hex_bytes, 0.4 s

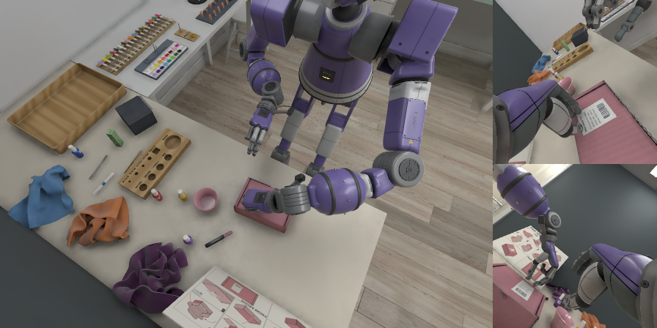R 12 746 461, -35 61 -71, -14 -79 -60, 52, tips 15 14 125, 23 80 125, 6 80 126, -10 40 66. L 19 832 298, 0 100 1, 94 1 -35, 17, tips 13 -30 125, 24 -61 125, 6 -63 126, -10 -40 66. Base. Camera 1700, -2 88 48, 100 2 0

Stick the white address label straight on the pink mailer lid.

80080080080080080074880080080080080080080080080080080080084E9926AF800800800C1782F7FC7F98007EA7FD8017F77EC800800800800800800
